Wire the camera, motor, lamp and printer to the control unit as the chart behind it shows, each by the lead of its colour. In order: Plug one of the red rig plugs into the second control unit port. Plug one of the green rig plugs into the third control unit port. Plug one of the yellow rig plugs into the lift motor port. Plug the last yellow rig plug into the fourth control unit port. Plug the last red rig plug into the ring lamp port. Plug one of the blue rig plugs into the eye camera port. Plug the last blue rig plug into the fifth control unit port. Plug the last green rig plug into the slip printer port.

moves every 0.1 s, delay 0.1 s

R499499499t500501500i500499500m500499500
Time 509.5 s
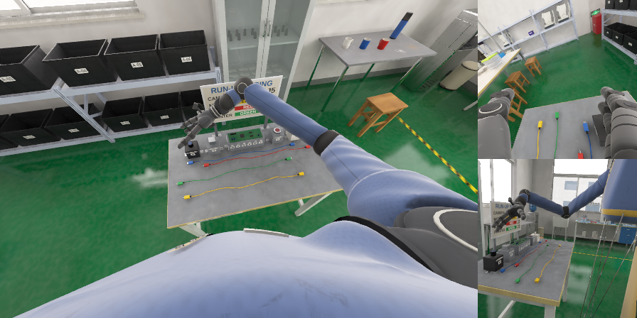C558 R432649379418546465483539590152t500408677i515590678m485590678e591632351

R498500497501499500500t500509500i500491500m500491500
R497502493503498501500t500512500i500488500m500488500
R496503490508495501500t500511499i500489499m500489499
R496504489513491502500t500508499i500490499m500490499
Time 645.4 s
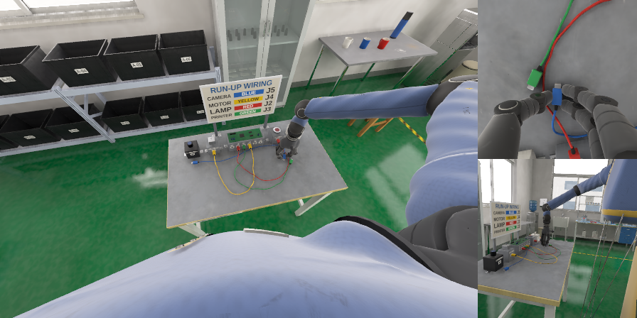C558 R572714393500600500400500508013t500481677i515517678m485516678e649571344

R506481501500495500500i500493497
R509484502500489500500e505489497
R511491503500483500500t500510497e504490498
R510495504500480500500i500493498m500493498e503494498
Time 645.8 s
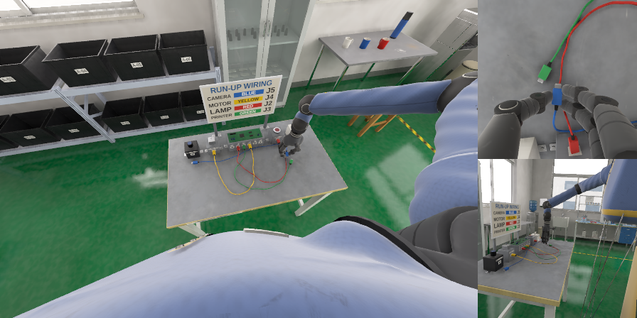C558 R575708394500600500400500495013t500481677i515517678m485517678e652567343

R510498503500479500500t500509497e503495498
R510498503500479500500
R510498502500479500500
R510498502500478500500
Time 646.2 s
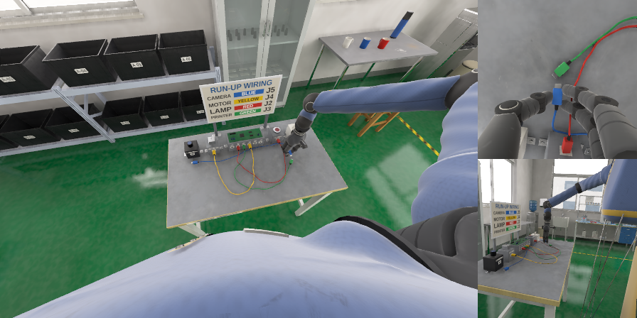C558 R580707396500600500407500464014t500481677i515518678m485517678e653564342

R509498503500478500500
R509499504501479500500
R509500504501479500500e499496501
R508500503500478500500e499493502
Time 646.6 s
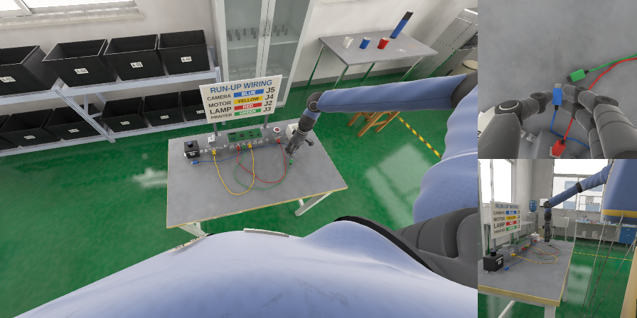C558 R585708398500600500424500435014t500481677i515518678m485517678e655562341

R508500504500478500500
R508501505500479500500
R507501505501480500500
R507503504501481499500
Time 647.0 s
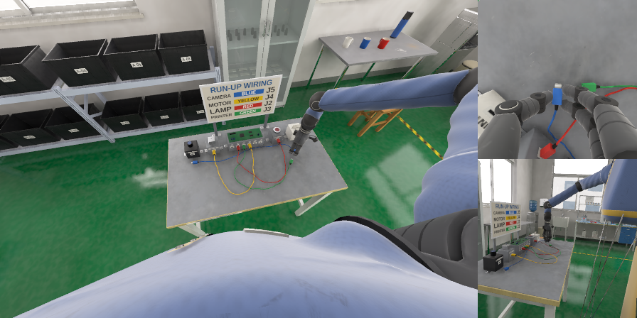C558 R589708400500600500450500413014t500481677i515518678m485517678e654559341

R507503505500482499500
R507504508500485500500
R508505508500489500500
R509506505500494500500
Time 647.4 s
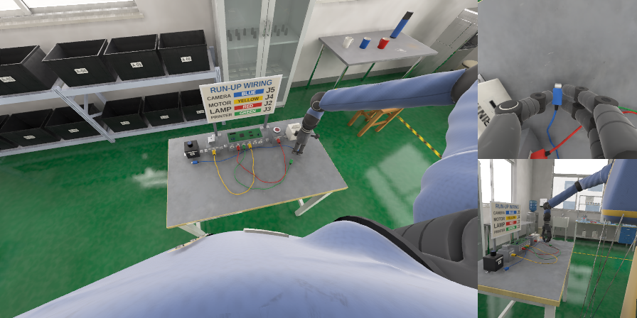C558 R592711403500600500474500403014t500481677i515518678m485517678e653559342

R509506503501498500500e499501501
R507505501501499500500e499502501
R504502500t500507497i500494498m500495498
Rt500502499i500498499m500498499
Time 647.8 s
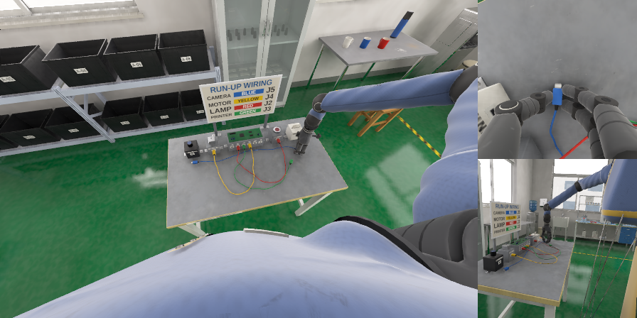C558 R596713405500600500478500402014t500481677i515518678m485517678e653559343

Rt500499500i500501500m500501500
Rt500498500i500502500m500502500
Rt500497500i500503500m500503500
Rt500496500i500504500m500504500
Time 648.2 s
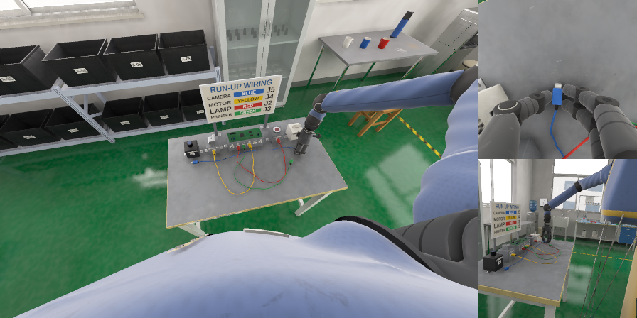C558 R596714405500600500478500402018t500479677i515519678m485519679e653559342

Rt500496500i500504500m500505500
hold
hold
hold
hold
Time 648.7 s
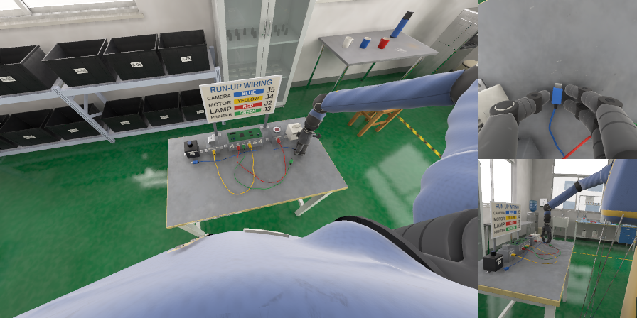C558 R596714405500600500478500402026t500475677i515523678m485523678e653559342

R499494499
R499489499
R499484499
R499481499
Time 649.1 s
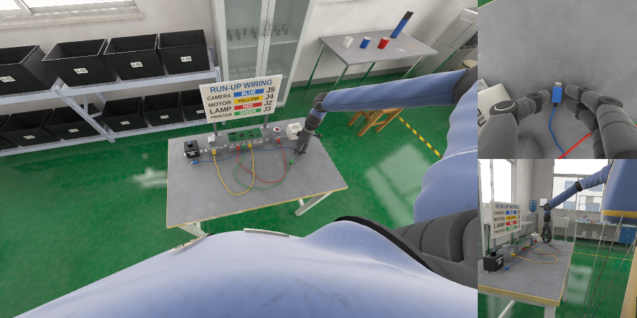C558 R596712405500600500478500402027t500475677i515524678m485524679e654558342

R499485499
R499491499
R499495499
hold
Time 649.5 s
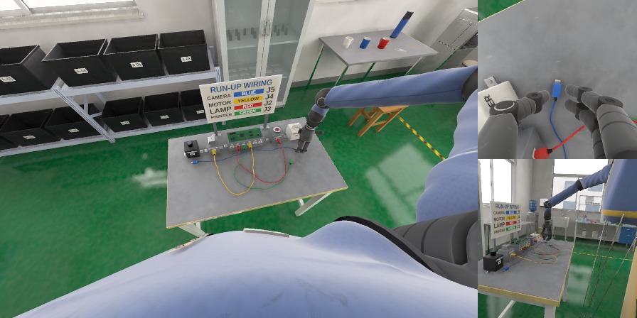C558 R596706405500600500478500402027t500475677i515524678m485524679e656556340

hold
R498493498
R496487497
R487481495501501500500
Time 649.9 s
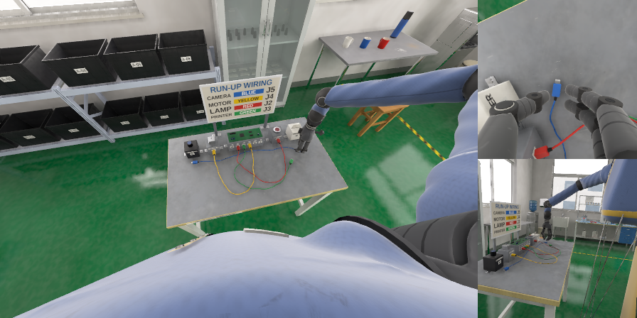C558 R596705404500600500478500402027t500475677i515524678m485524679e656555340

R476478492503502499500e497493503
R460484490506505499500e492497508
R447493489509508499500e488503513
R441498488511510500500e483511516
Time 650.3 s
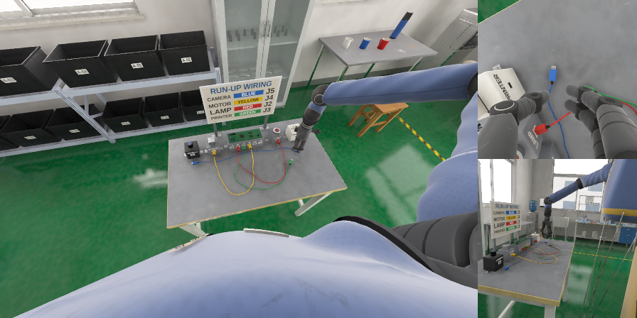C558 R585699402501600506474506404027t500475677i515524678m485524678e655553341

R439497489513511502500e482512516
R439499487514512504500e482517515
R440498487514512506500e480516516
R440499487512511508500
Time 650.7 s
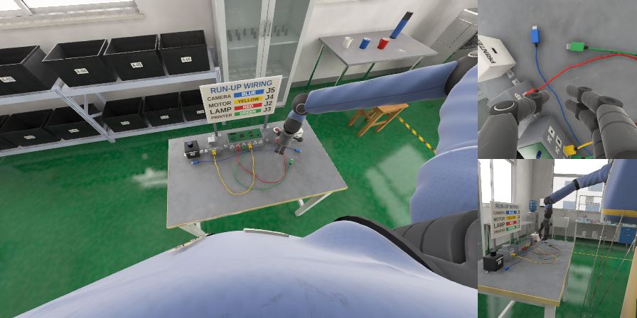C558 R559698398501597524458523412027t500475677i515524678m485524678e647558349

R439498489509511509500
R439499489505511509500e472519520
R440498489502510510500e466516519
R440498489500510510500e466514519
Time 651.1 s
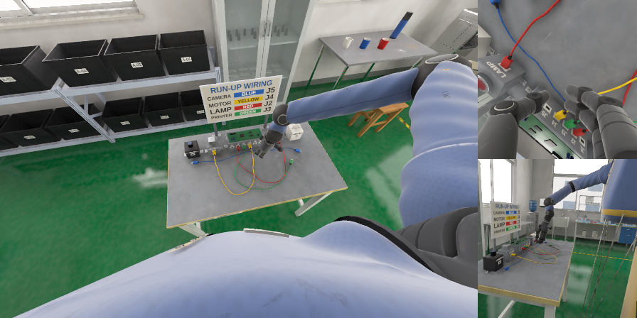C558 R532697394495593538440527425027t500475677i515524678m485524678e633566358

R440498489498510509500
R440497490495511508500
R440497490492511507500e454510520
R439497491489511504500
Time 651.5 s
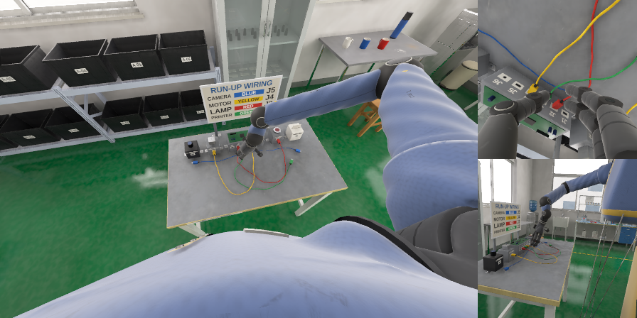C558 R506697390488593536425515436027t500475677i515524678m485524678e615572368

R439497491487511502500
R439497491486511499500e436506518
R439497492486511497500e431504516
R440497492487511496500e430507511
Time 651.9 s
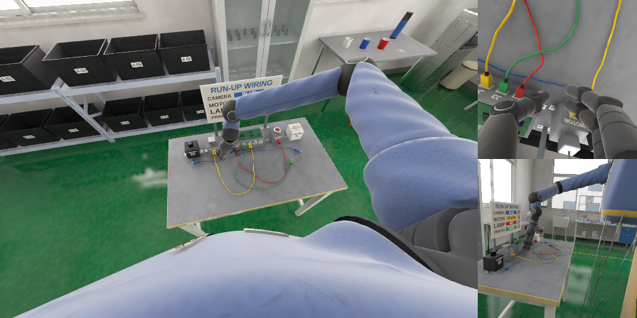C558 R479696385490597520414501448027t500475677i515524678m485524678e588575377

R443497491489511495500e431505507
R449499492492508495500e432489506
R456502495494505496500e441488503
R466508500497503498500e458500499
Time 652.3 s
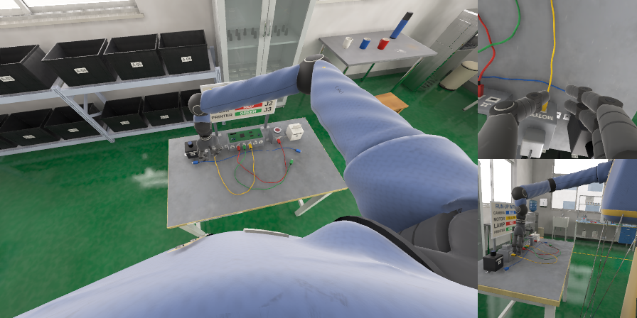C558 R457696382497600505408499461027t500475677i515524678m485524678e557574381

R476515503499502499500e473512496
R486516506e484513496
R493514506
R497509504
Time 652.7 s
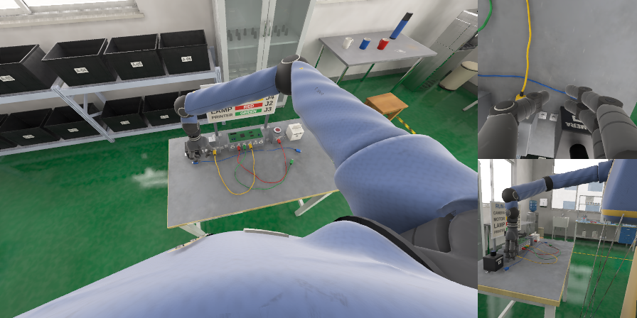C558 R444702383501600500406501466027t500475677i515524678m485524678e543576380

R499504501
R499501500
R499500499500500500500
hold
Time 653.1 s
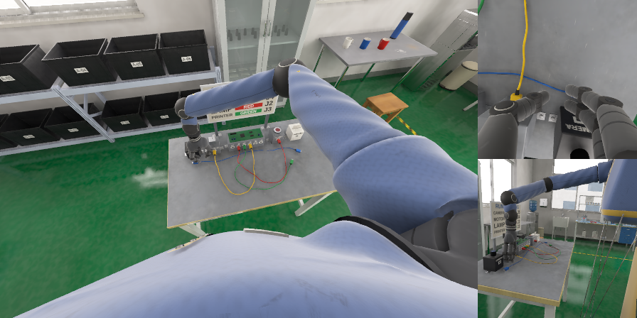C558 R443705385500600500406501465027t500475677i515524678m485524678e541578379

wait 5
R500500499
hold
R499499499
hold
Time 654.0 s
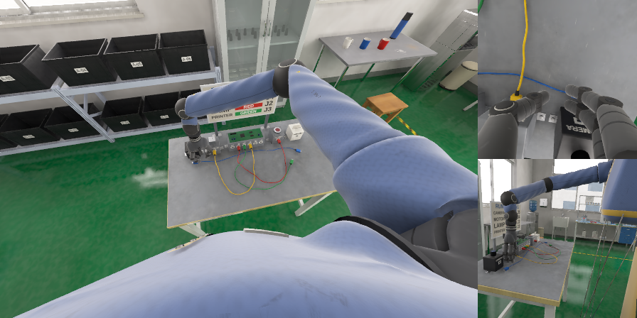C558 R443705385500600500406500465027t500475677i515524678m485524678e541578379

R499501500
R500505501
R500509502500499500500
R500513503
R499514502500499500500
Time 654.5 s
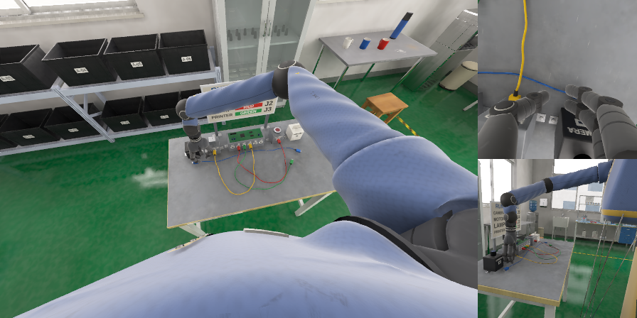C558 R443708385500600500406500465027t500475677i515524678m485524678e541580379

R499512501
R499509499
R500505499
R500502498
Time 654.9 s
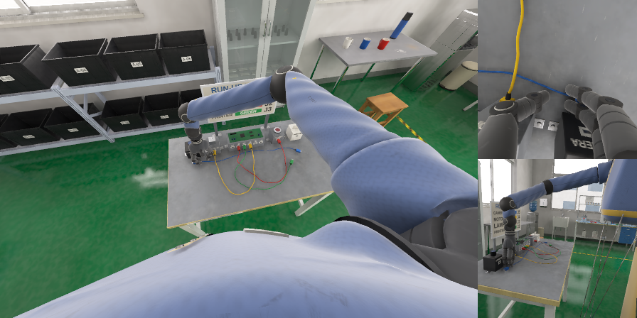C558 R443714386501600500407500464027t500475677i515524678m485524678e540583378

R500500495
R501499490
R502499485
R502499482e504501500
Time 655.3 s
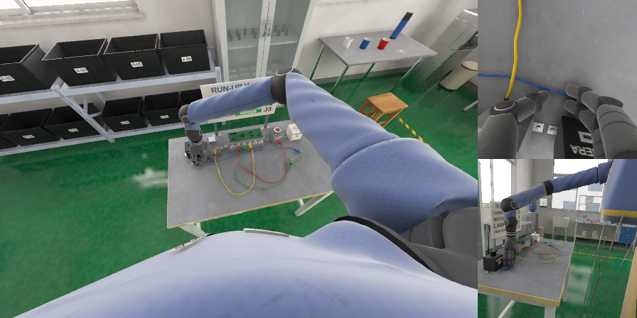C558 R444714384500600500407500464027t500475677i515524678m485524678e541584378

R503499480e503500500
R503499479
R503499481
R502499484m500500499
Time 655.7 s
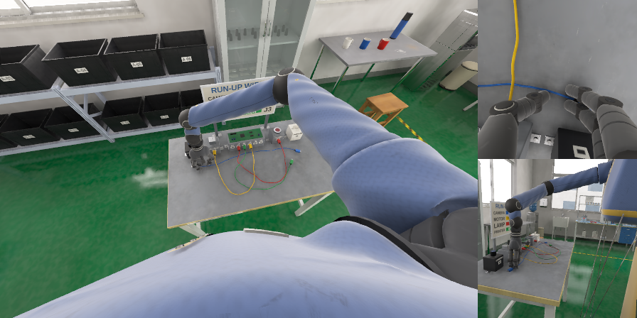C558 R445715376500600500407500464027t500475677i515524678m485524678e543585378

R501499488
R500497494
R500492497
R499489498500496500500m500500501
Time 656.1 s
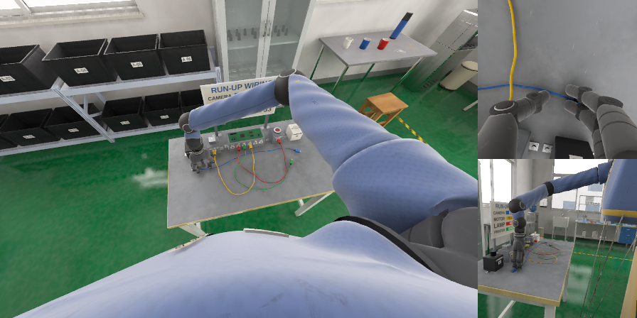C558 R446715371500600500407500464027t500475677i515524678m485523677e544585378

R499488499500489500500
R499489500500483500500
R498491499500478500500e495485503
R496493498500474500500e492484503
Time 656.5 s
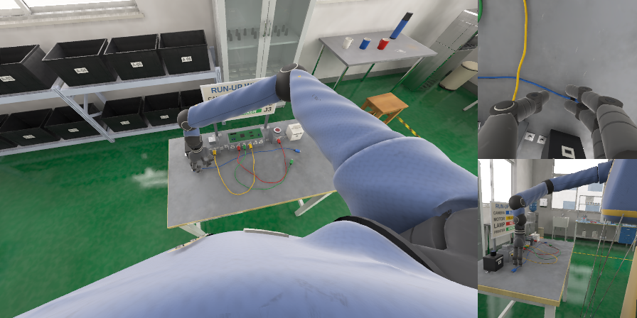C558 R446710371500600500413500450027t500475677i515524678m485524678e544581379

R494493499500473500500e490485502
R494495499500473500500
R493496500500473500500
R492498498500473500500
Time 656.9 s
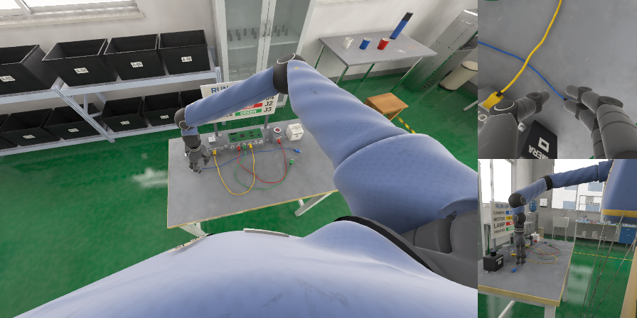C558 R444707371500600500441500419027t500475677i515524678m485524678e540574380

R492498498500474500500
R493498499500476500500e487488500
R493498499500478500500
R494498499500481500500
